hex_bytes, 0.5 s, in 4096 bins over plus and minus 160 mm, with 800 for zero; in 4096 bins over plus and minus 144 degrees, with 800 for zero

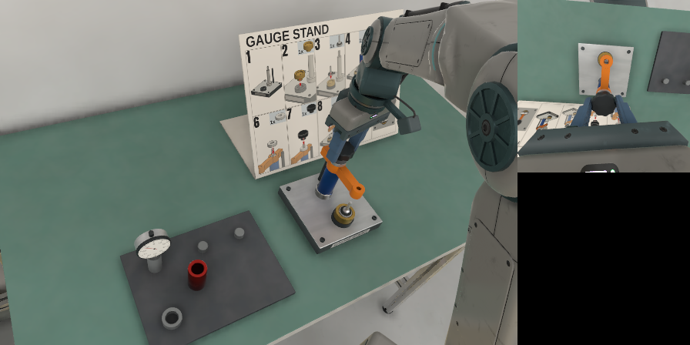R 234 515 498, -1 100 1, -80 0 -59, 43. Base. Camera 1537, 11 77 63, 99 -15 0

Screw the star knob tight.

7F87FE80680080184E795800800800
